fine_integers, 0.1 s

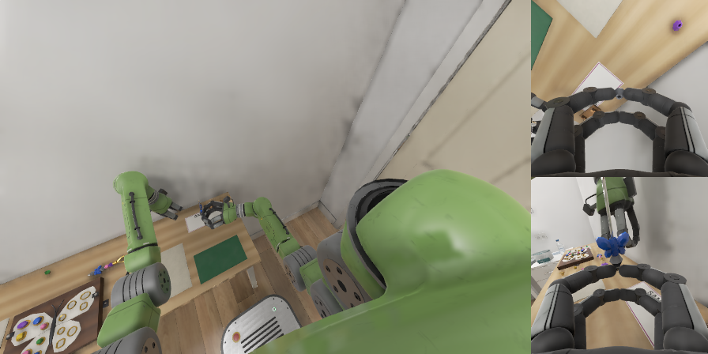R 548 12 112, 40 91 -8, 90 -41 -16, 3, tips 18 -11 131, 18 7 131, -18 6 130, -18 -6 130. L 624 119 114, 8 -14 -99, 76 65 -3, 9, tips 19 12 130, 18 -13 131, -18 -6 131, -18 6 131. Base. Camera 101 -39 798, 56 -32 -76, -50 -87 0
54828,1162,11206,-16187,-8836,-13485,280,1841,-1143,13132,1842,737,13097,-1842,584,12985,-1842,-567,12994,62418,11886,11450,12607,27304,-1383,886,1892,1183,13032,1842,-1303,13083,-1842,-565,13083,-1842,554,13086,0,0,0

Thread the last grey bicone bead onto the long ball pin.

54853,1170,11194,-16189,-8827,-13484,5,1841,-262,12563,1842,-661,12148,-1842,-509,12342,-1842,618,12268,60848,9489,15405,16523,25178,-2197,0,1878,497,12674,1842,-10,12317,-1842,684,12330,-1842,-694,12332,6,20,1
